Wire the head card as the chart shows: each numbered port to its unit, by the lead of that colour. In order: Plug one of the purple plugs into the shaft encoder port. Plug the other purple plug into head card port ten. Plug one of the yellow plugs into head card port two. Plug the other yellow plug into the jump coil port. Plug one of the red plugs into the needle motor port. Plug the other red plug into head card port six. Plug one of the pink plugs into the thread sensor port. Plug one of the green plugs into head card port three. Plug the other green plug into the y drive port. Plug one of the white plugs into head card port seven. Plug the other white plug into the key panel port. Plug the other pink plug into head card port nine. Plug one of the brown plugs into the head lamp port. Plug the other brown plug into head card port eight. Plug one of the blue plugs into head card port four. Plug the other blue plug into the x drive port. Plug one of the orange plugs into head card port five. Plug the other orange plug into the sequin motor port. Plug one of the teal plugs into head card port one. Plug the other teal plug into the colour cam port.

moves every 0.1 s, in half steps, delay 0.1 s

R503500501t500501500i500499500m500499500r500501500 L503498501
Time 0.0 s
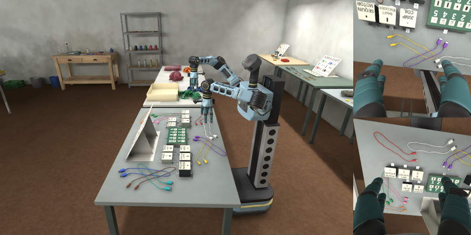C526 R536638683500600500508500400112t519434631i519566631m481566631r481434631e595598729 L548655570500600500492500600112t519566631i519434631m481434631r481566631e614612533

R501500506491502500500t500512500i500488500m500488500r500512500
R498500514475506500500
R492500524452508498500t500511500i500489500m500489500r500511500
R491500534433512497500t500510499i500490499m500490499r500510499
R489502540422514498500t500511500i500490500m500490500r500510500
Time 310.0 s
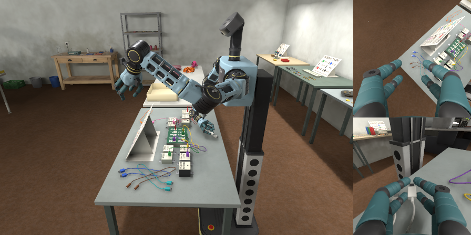C526 R566708617557534426421500439005t519489631i519510631m481516633r481484633e568621666 L446577470463583542575500567040t519528631i519472631m481472631r481528631e529576443

Rm500484493r500516493
R500488500m500483493r500517493
R497464499r500518493
R493432499m500482492r500519492
R488398499m500481492r500520492
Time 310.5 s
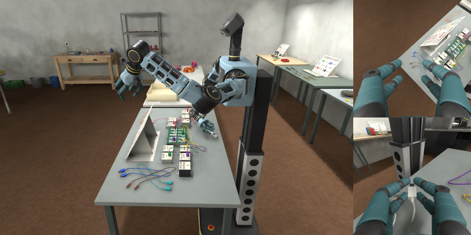C526 R566706617557534426421500439005t519489631i519510631m481515633r481485633e569619667 L446577470463583542575500566040t519528631i519472631m481472631r481528631e529576443

R486374498m500480491r500520491
R483360498m500479491r500521491
R482356496m500479490r500522490
R482356496m500478490r500523490
R482356496m500477489r500524489
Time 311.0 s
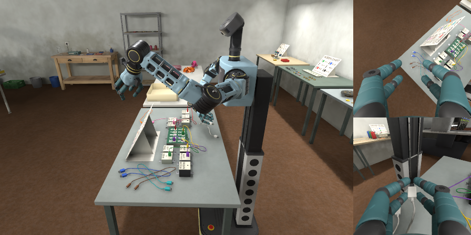C526 R562682617557535426421500439005t519489631i519510631m481515633r481485633e573602677 L446577470463583542575500566040t519528631i519472631m481472631r481528631e529576443

R485354497m500476489
R480356497m500476488r500525488
R475358495m500475488r500526488
R457370491m500474487r500527487
R427394486r500527486
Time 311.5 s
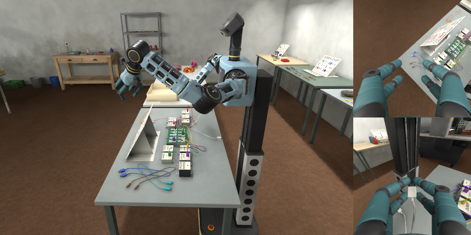C526 R558653616557536426421500439005t519489631i519510631m481515632r481485633e579583681 L446577470463583542575500567040t519528631i519472631m481472631r481528631e529576443

R408426483m500473486r500528486
R403460483r500529485
R423482486m500472485
R454494490m500471485r500530484
Rm500470484r500531483
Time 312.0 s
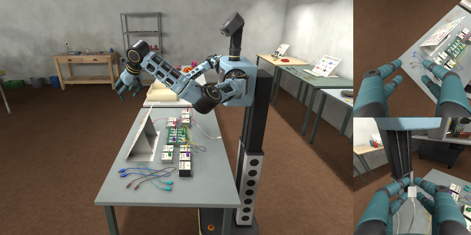C526 R542638613558535426421500439005t519489631i519510631m481515632r481485632e574587681 L446577470463583542575500567040t519528631i519472631m481472631r481528631e529576443

hold
Rm500469483r500532482
R503500501r500533482
Rm500468482r500533481
Rm500467481r500534480 B499498500
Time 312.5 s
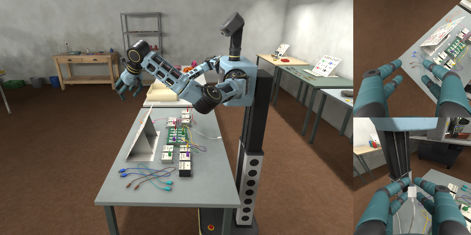C526 R539638612557534426421500439005t519489631i519510631m481515632r481485632e572589680 L446577470463583542575500566040t519528631i519472631m481472631r481528631e529576443

B494489500
Rm500466480r500535479 B486476500
Rr500536479 B478463501
Rm500465479r500536478 B473454501
Rm500465478r500537477 B472451500
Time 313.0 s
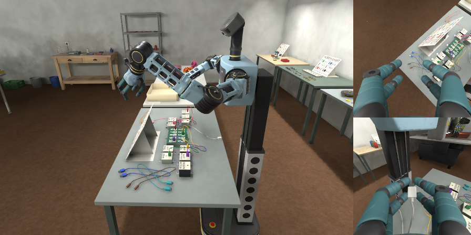C526 R543638619558534426421501439005t519489631i519510631m481515632r481485632e578588689 L450578476463583542575499567040t519528631i519472631m481472631r481528631e535576451

Rm500464478 B473453500
Rm500464477r500538476 B478461500
Rm500463477 B485474501
Rm500463476r500539475 B493489500
Rm500462476
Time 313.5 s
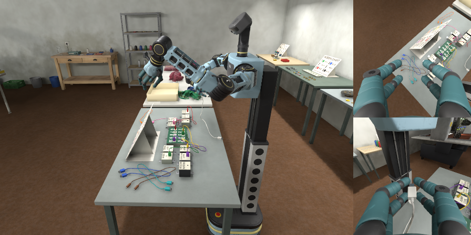C526 R558638643557534425421499439005t519489631i519510631m481515632r481485632e591589709 L466576501463583541575500567040t519528631i519472631m481472631r481528631e547576472

Rm500462475
Rm500461475
hold
hold
hold
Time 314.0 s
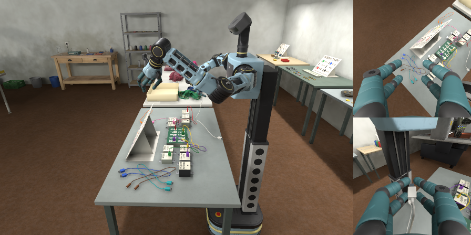C526 R558638640557534426421500439005t519489631i519510631m481514632r481485632e591589709 L465578498463583542575500567040t519528631i519472631m481472631r481528631e548576472

hold
hold
hold
hold
hold
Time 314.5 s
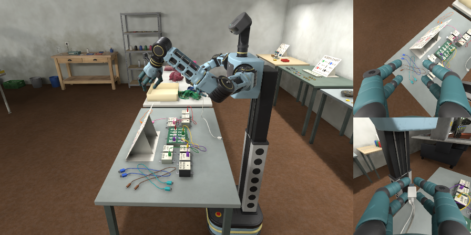C526 R558638641557534426421500439005t519489631i519510631m481514632r481485632e591589709 L465577499463583542575500567040t519528631i519472631m481472631r481528631e548576472

hold
hold
R486492498496510509500
R464484496491520518500
R443478494486536530500
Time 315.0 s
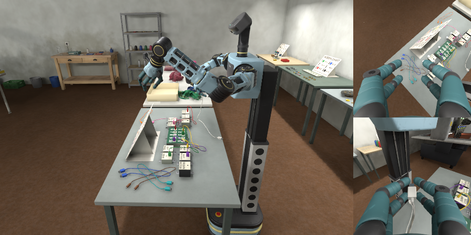C526 R558638641556534425420499440005t519489631i519510631m481514632r481485632e592588709 L465577499463583542575500567040t519528631i519472631m481472631r481528631e548576472

R429478490483550536500
R421482487481558541500
R418486486481564541500
R415492484484566542500
R414496482487568540500
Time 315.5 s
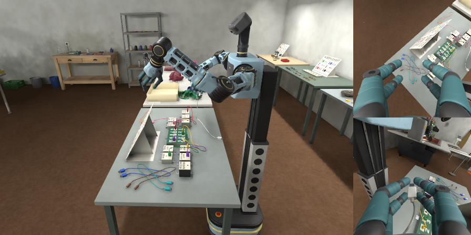C526 R543634639521534408409473469005t519489631i519510631m481514632r481485632e596581710 L465577499463583542575500567040t519528631i519472631m481472631r481528631e548576472

R412498478494568539500
R411502477502570538500
R410514475512572532500
R414526473522572525500
R425546474533568512500
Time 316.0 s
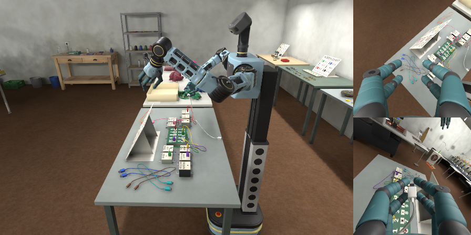C526 R523634634469529409416448513005t519489631i519510631m481514632r481485632e599578711 L465577499463583542575500567040t519528631i519472631m481472631r481528631e548576472

R436554477542564503500
R453562479550554492500
R467562481555544485500e446552492
R479564482561534475500e429558485
R486564482566526470500e410564475
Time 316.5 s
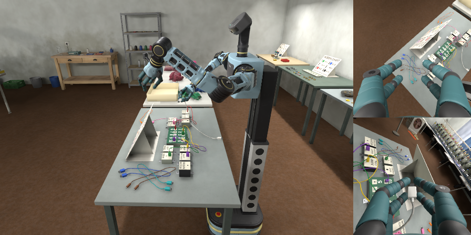C526 R508645630435548441427439530005t519489631i519510631m481514632r481485632e594586710 L465577499463583542575500567040t519528631i519472631m481472631r481528631e548576472

R487560484568522467500e392568462
R487556484570516466500e380570448
R485552485570512461500
R486552487569510459500
R485558488566506454500
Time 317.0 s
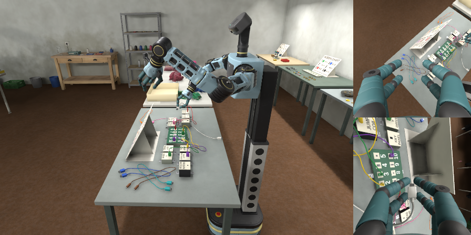C526 R504659628443580481418445514005t519489631i519510631m481514632r481485632e574599703 L465577499463583541575500567040t519528631i519472631m481472631r481528631e548576472

R483566489563502451500
R480578488557500445500
R476588488553502441500
R472600490544506441500
R469608489534510444500
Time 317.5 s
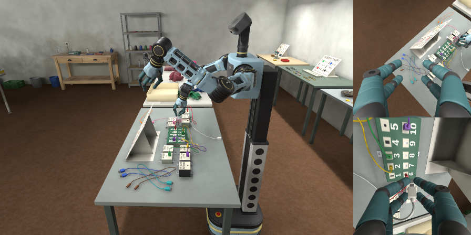C526 R500674626474594521403474498005t519489631i519510631m481514632r481485632e551608681 L465577499463583541575500567040t519528631i519472631m481472631r481528631e548576472

R471604492518512461500
R477592494505514479500
R486564498497510495500e494516449
hold
R498512501
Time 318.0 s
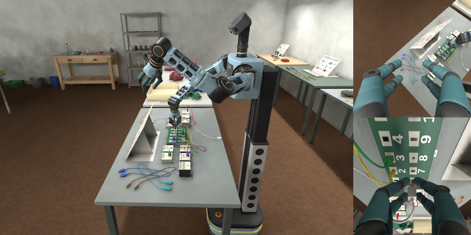C526 R495694625503594535400501504005t519489631i519510631m481514632r481485632e543615659 L465578499463583542575500567040t519528631i519472631m481472631r481528631e548576472

hold
hold
hold
hold
hold
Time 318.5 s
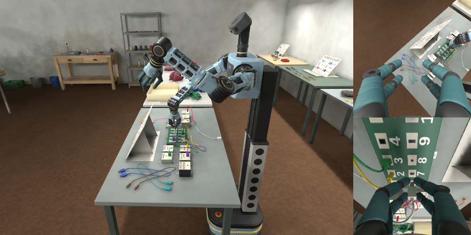C526 R495696625502594534400500505005t519489631i519510631m481514632r481485632e543615658 L465577499463583542575500567040t519528631i519472631m481472631r481528631e548576472

R503518501500502500500
R500538500
R502554499
R502556499501502502500
R503542501
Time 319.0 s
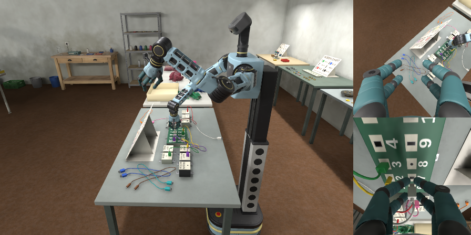C526 R494702625503594534400501506005t519489631i519510631m481514632r481485632e544617655 L465577499463583542575500567040t519528631i519472631m481472631r481528631e548576472

R503528501
R503514501
R501510502
R501506502
R503506501497500499500
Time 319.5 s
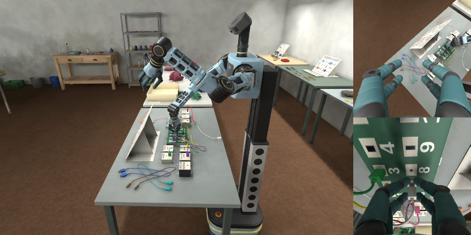C526 R494707625502594534400500507005t519489631i519510631m481514632r481485632e545619651 L465577499463583542575500567040t519528631i519472631m481472631r481528631e548576472

R503502501487498500500
R504500503473498500500
R503500505461500503500
R504498507459500503500
R503500505468500503500
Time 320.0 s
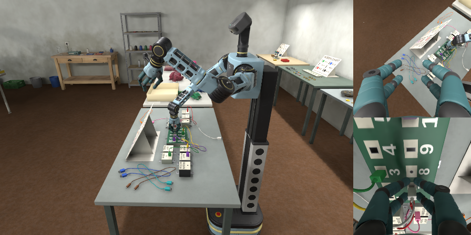C526 R494707625502598521400500506005t519489631i519510631m481514632r481485632e546620656 L465577499463583542575500567040t519528631i519472631m481472631r481528631e548576472

R502500504
hold
hold
hold
hold
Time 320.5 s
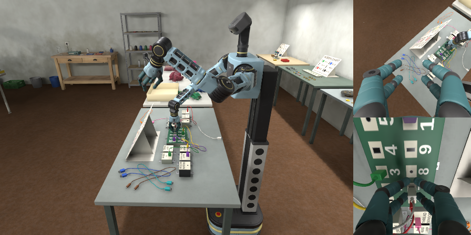C526 R494707625501599511400500506005t519489631i519510631m481514632r481485632e548620663 L465577499463583542575500567040t519528631i519472631m481472631r481528631e548576472

hold
R503506496
R502512495
R503516492
R502518495
R503520496
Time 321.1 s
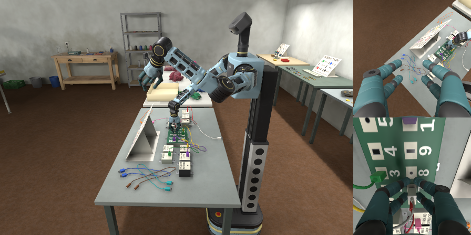C526 R494708624500599511400500506005t519489631i519510631m481514632r481485632e548620662 L466577499463583542575500567040t519528631i519472631m481472631r481528631e548576472

R502522499
hold
hold
hold
R505516504
R505514509
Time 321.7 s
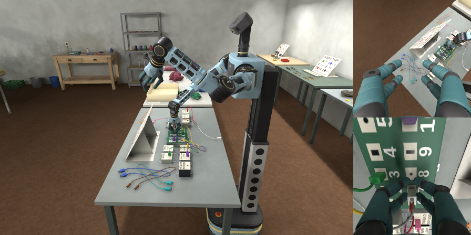C526 R494709624500599512400500506005t519489631i519510631m481514632r481485632e548621660 L466577499463583542575500567040t519528631i519472631m481472631r481528631e548576472

hold
R504514507
R503508501
R504508498
R503510496
